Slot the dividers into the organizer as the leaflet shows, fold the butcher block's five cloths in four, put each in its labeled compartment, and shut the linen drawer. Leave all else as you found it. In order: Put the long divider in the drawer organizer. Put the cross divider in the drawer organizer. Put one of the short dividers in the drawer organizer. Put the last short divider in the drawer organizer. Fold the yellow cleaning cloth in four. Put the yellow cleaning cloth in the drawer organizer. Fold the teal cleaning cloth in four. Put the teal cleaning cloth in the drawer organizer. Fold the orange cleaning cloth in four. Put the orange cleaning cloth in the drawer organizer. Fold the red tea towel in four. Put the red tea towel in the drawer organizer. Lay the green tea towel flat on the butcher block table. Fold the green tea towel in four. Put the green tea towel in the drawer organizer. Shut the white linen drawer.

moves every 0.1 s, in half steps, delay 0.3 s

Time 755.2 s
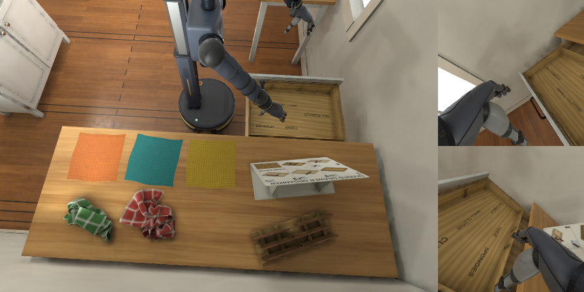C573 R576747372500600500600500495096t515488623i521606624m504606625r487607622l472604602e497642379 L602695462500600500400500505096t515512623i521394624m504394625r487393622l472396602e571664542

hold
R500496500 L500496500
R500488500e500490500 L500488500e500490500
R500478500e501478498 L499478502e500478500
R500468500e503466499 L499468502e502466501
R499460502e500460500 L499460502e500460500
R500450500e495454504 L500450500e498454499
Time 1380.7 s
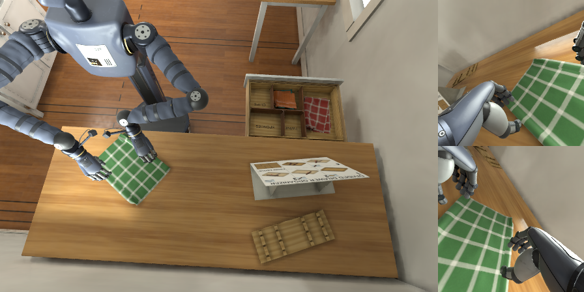C573 R367740295503600501563499423042t515518625i521575626m504575625r488576622l472577609e287656346 L412740315498600497449502586042t515481624i521425625m504424625r488424622l473422610e478684356

R511532469500476500500 L471528514500488500500
R512534475500482500500 L474530509502492501500
R513530480500486500500 L478528507
R510526485497490501500 L481524507500500500500
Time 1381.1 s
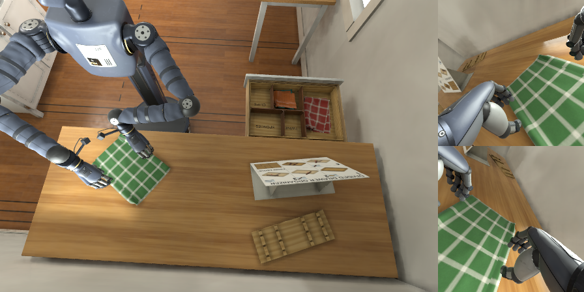C573 R368742287504600502577498436042t515518625i521575626m504575625r488576622l472577609e289663345 L407743319498600496436502577042t515481624i521425625m504424625r488424622l473422610e471689353

R508520488497494501500 L485518504
R506516492500496500500 L489514502
R503508495 L494508501
R501504498500498500500
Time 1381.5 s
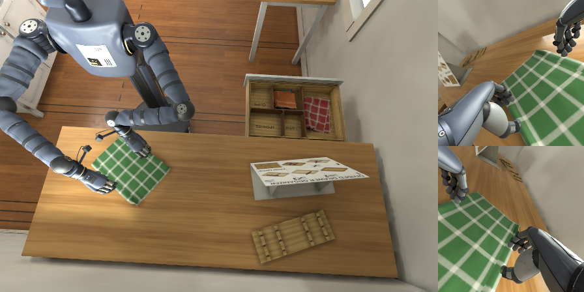C573 R371750282503600502584499446042t515518625i521575626m504575625r488576622l472577609e294675344 L402749320498600497433501574042t515481624i521425625m504424625r488424622l473422610e465694351

hold
hold
hold
hold
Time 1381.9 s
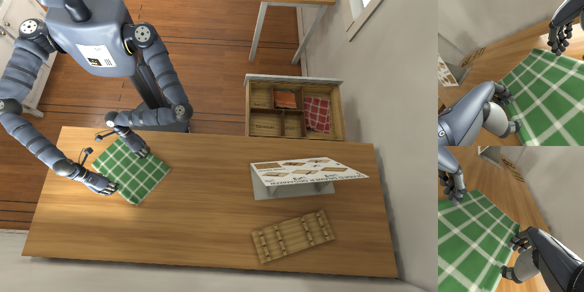C573 R371751281503600503585499447042t515518625i521575626m504575625r488576622l472577609e295677343 L401751320498600497433501575042t515481624i521425625m504424625r488424622l473422610e464695351

R500498500
R501496498
hold
hold
hold
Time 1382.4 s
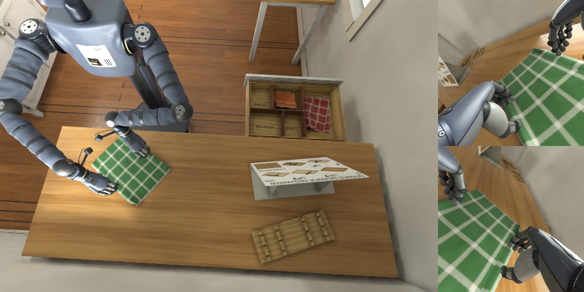C573 R371751281503600502585499447042t515518625i521575626m504575625r488576622l472577609e295677343 L401751321498600497433501575042t515481624i521425625m504424625r488424622l473422610e464695351

R499512502 L499510504
R498524503e502508501 L501522510
R497530505e506510499 L502528511
R496526502 L502526508
R496524502 L503524507
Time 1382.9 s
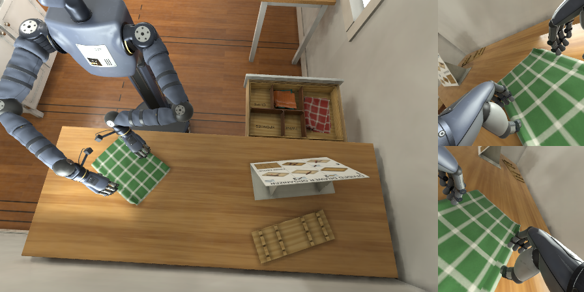C573 R371752281503600503585499447042t515518625i521575626m504575625r488576622l472577609e295678343 L401752321498600497433501575042t515481624i521425625m504424625r488424622l473422610e464696351

R499520502 L501520506
R500514500 L501514503
R500512500 L500512500
R499508502 L500508500
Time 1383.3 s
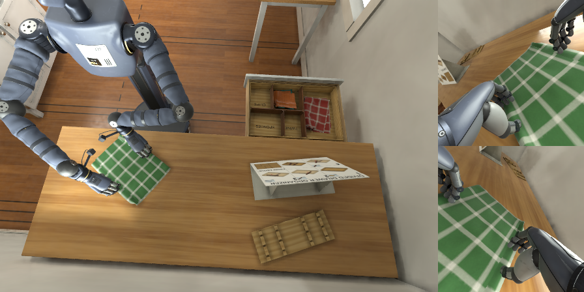C573 R371757282503600503585499447042t515518625i521575626m504575625r488576622l472577609e296680344 L401757323498600497433501575042t515481624i521425625m504424625r488424622l473422610e464698352

R499504502
L500504500
hold
hold
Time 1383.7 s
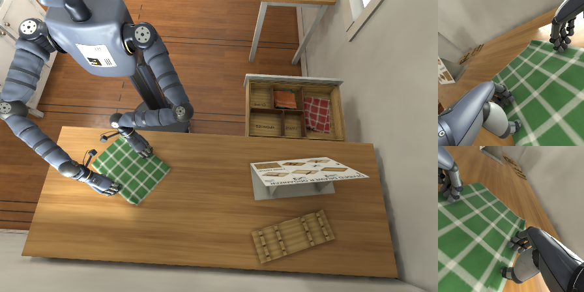C573 R371760282503600502585499447042t515518625i521575626m504575625r488576622l472577609e296682344 L401759323498600497433501575042t515482624i521425625m504425625r488424622l473422610e464699353

Rt500506500i500494500m500495500r500495500l500495500 Lt500495500i500505500m500504500r500505500l500503500
hold
Ri500494500m500495500r500495500l500495500 Li500505500m500504500r500505500
Rt500506500i500493500m500495500r500495500l500495500 Lt500496500i500506500m500504500r500505500l500503500
Ri500493500m500495500r500495500l500495500 Lt501496500m500504500r500505500l500504500
Rt500506500i500493500m500495500r500495500l500495500 Li500506499m500504500r500505500
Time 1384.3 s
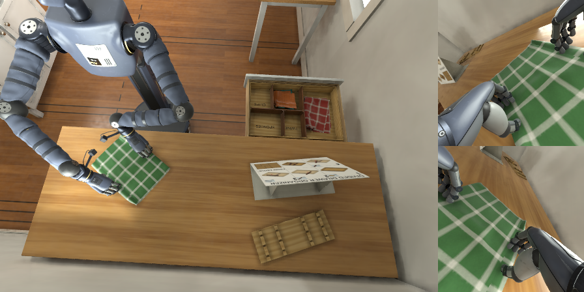C573 R370760282503600502585499447034t515522625i521571626m504571625r488571622l472573609e296682344 L401759323498600497433501575036t514479624i521429626m504428625r488429622l473425610e464699353

Rt500506500i500493500m500495500r500495500l500495500 Lt501496500i500506499m500504500r500505500l500504500
Rt500506499i500493499m500495500r500495500l500495500 Lt500495500i500506500m500504500r500505500l500504500
Rt500506499i500492499m500495500r500495500l500495500 Lm500504500r500505500l500504500
Rt500506500i500493500m500495500r500495500l500495500 Lt500495500i500504500m500504500r500505500l500505500
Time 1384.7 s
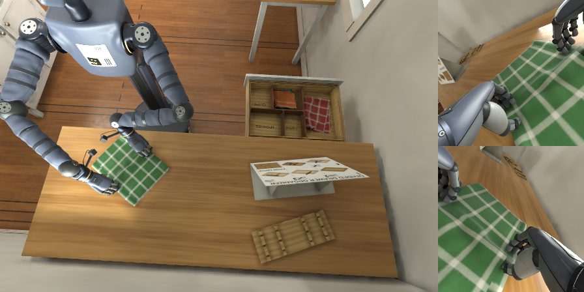C573 R371760282503600502585499447023t515527625i521564626m504565625r488565622l472567609e296682344 L401759323498600497433501575029t515477624i521434625m504432625r488434622l473429610e464699353

Ri500494500m500495500r500495500l500495500 Lt500494500i500505500m500504500r500505500l500505500
Rt500505500i500493500m500495500r500495500l500495500 Lt500494500i500505500m500505500r500505500l500506500
Rt500506500i500492499m500495500r500495500l500495500 Lt500496500i500505500m500505500r500505500l500506500
Rt500507499i500492498m500495500r500495500l500494500 Lt500499500i500506500m500506500r500505500l500506500
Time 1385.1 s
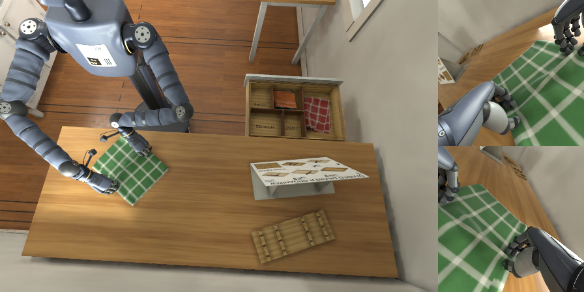C573 R371760282503600502585498447009t515533625i521556626m504559625r488559622l472561609e296682344 L401759323498600497433501575021t515474625i521440625m504436625r488441622l473434610e464699353

R500506500t500508499i499495498m500495500r500495500l500494500 Lt500499499i500506499m500506499r500505500l500506500
Rt500504499i499498499m500495500r500495500l500494500 Li500506499m500507499r500505500l500506500
Rm500494500r500495500 Li500506499m500507499r500505500l500506500
Rt500509498i500496499m500499499r500496500 Lr500504500l500506499
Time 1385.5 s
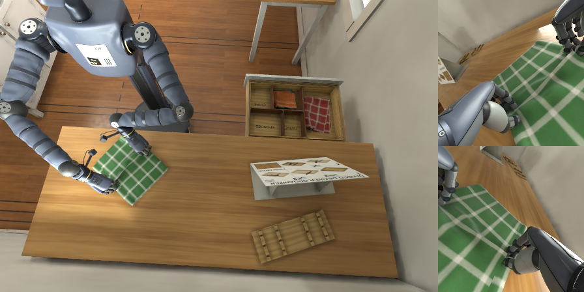C573 R371759282503600502585498447001t515536625i522551626m504552626r488552622l472553609e296682344 L401759323498600497433501575014t515473625i521447626m504440626r487448622l473443610e464699353

Rt501514496i500494498m500498498 Lt499495499i500499500m501501499r500501500
Rt501518495i499492497m501498498 Lt500490498i500501499m501502499r500501500
Lt500486497i499504498m501503498l500501500
Lt500486497m500505499
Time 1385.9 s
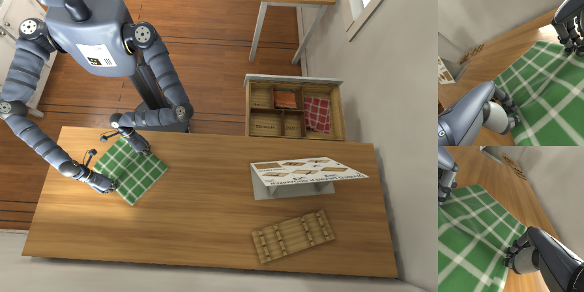C573 R371759282503600502585498447000t515536626i521550626m504550626r488547622l472549609e296682344 L401759323498600496433501575010t516473624i521452625m504444626r487452622l473450609e464699353

Lt500486497i500504499
hold
Lt501486496i500505498m500505498
hold
hold
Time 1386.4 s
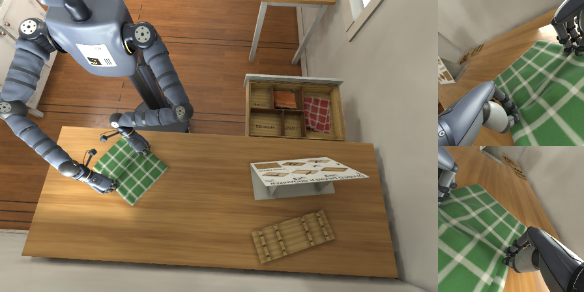C573 R371759282503600502585498447000t515537626i521550626m504551626r488547622l472549609e296682344 L401759323498600496433501575005t515469624i521453624m504445626r487453622l473451609e464699353

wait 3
R498502499t502520493i499489496m500496498 L501500498t501484495i498509496m501505498
R498496499i499488495 L501494498
R498488499 L502488501t501484495e502488494
R500480500t502520492 L502482501
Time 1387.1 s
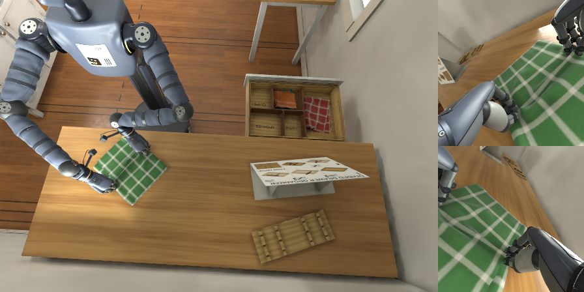C573 R371759282503600502585498447000t515537626i521550626m504551626r488547622l472549609e296682344 L401759323498600497433501575003t516467624i522451625m504446625r487453622l473451609e464699353

R500474500 L500474500
R500468500 L500468500
R500468500m500496498 L500468500
R500470500 L500470500
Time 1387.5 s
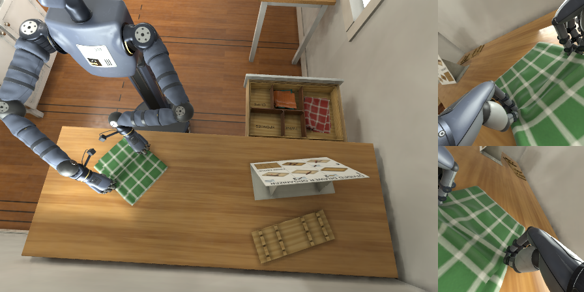C573 R371757282503600503585499447000t515538625i522551626m504550625r488547622l472549609e295681344 L401756323498600497433501575000t515465624i520451625m504449624r487453622l473451609e464697352

R500474500 L500476500e500480493
R500482500 L500482500e500480493
R500490500 L500490500e499486494
hold
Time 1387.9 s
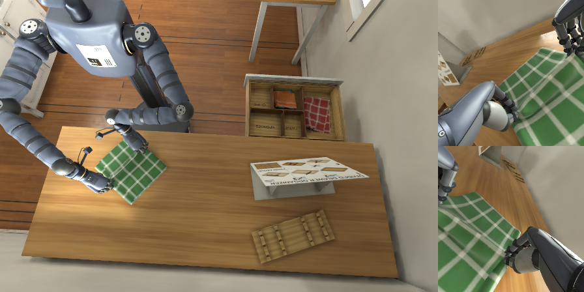C573 R371749282503600502585499447000t515538625i522550626m504550625r488547622l472549609e294676344 L401749323498600497433501575000t515465624i520451625m504449624r487453622l473451609e465694351

hold
hold
hold
hold
R500492500 L500492500
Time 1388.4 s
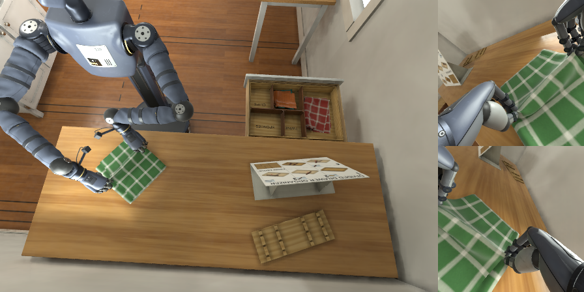C573 R371748282503600502585499447000t515538625i522550626m504550625r488547622l472549609e293675344 L401748323498600497433501575000t515465624i520451625m504449624r487453622l473451609e465692350

R500484500e500482500 L500484500e500478493
R500474500 L500474500e498464489
R501468503 L499468502e497454486
R499458502 L499458502e499448487
R497450501500502500500 L500450500e501440488
R496442502500504500500 L500444500500502500500e499428490
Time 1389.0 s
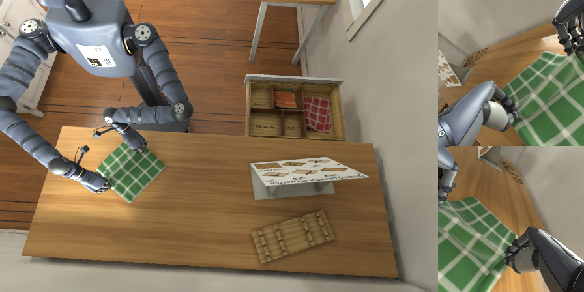C573 R371745282503600502585499447000t515538625i522550626m504550625r488547622l472549609e293672343 L401745323498600497433501575000t515465624i520451625m504449624r487453622l473451609e465688349

R493438503500504500500 L499438497500504500500e500418493
R491436503500506500500 L499434497501508498500
R487438505500508500500 L499436497501510498500e502414504
R484442509500510500500 L501444496502510501500e503410509
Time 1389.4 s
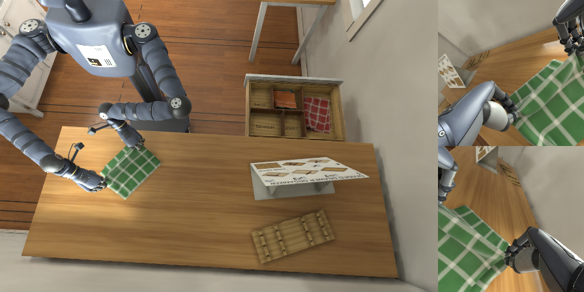C573 R370733282503600502584499446000t515538625i522550626m504550625r488547622l472549609e290663344 L401733323498600496434501575000t515465624i520451625m504449624r487453622l473451609e465670346

R483450510500512500500 L499450494500512500500e507438512
R479466513502516501500 L499464494500516500500e515472513
R477478516502518501500 L500478493500518500500e518484512
R476488518500520500500 L501488491500520500500
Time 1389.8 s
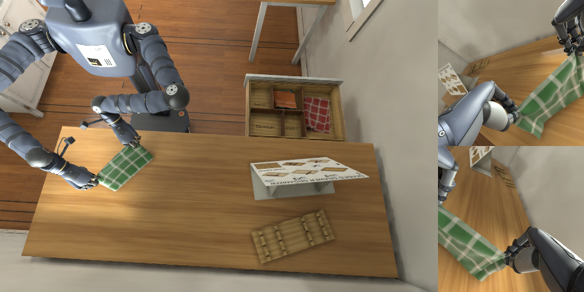C573 R368722283503600502581498441000t515538625i522550626m504550625r488547622l472549609e287656346 L401722322498600497439501579000t515465624i520451625m504449624r487453622l473451609e465657347

R474494521500522500500 L499496490500522500500
R471498522500522500500t502519493 L498498489500522500500
R473498523500522500500 L498498489500522500500
R476498522500522500500 L498496489500522500500
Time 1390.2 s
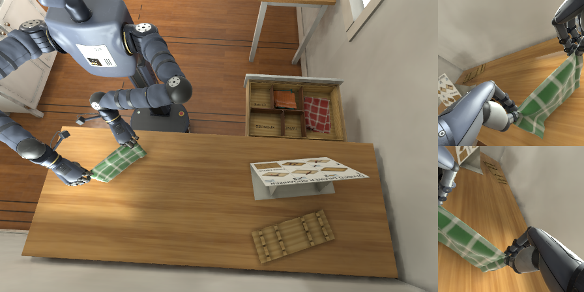C573 R363716286503600502573499431000t515538625i522551626m504550625r488547622l472549609e283648349 L401716320498600497450501586000t515465624i520451625m504449624r487453622l473451609e468653349

R476498522502522501500 L497498491500522500500
R477498523502522501500 L497498491500522500500e518512509
R477496523500522500500 L496498488500522500500
R477496523500522500500e477500513 L495496487499522502500
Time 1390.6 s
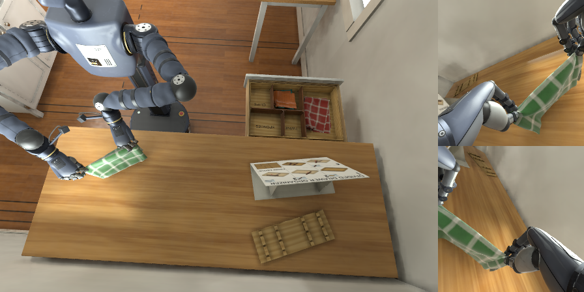C573 R357716291504600501560498420000t515538625i522551626m504550625r488547622l472549609e279642354 L401716318498600498465501593000t515465624i520451625m504449624r487453622l473451609e472653352

R479498524500522500500 L493496488499522502500
R479500524500522500500 L492498487500522500500
R479498524502524501500 L493498486500522500500
R480496525502524501500 L493498486500522500500
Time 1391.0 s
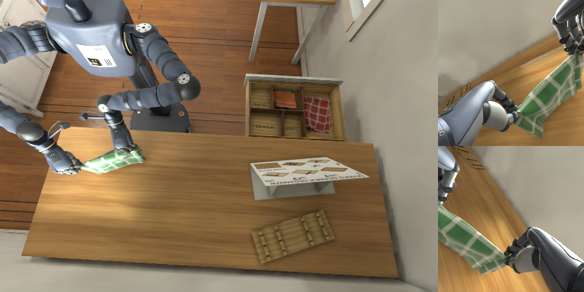C573 R352715296504600500546498411000t515538625i522551626m504550625r488547622l472549609e275638357 L400715315497600498480501598000t515465624i520451625m504449624r487453622l473451609e475655354

R482496527500522500500 L492498487500522500500
R483498525500522500500 L490496486499522502500
R483498525500520500500 L490496486499522502500
R485498522502518501500 L489498488500520500500
